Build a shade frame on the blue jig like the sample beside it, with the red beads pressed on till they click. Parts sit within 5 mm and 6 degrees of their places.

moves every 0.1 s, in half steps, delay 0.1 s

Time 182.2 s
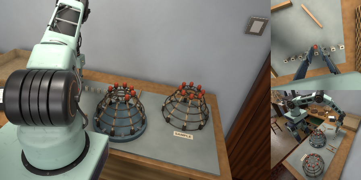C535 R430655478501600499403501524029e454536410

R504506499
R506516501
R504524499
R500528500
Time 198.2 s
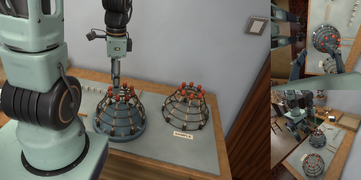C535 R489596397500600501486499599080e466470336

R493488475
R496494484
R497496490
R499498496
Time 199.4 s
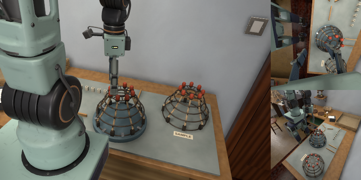C535 R488593392500600500486500599080e464469328

hold
hold
hold
hold
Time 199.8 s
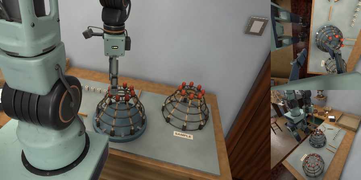C535 R488593392500600500486500599080e464469328

done
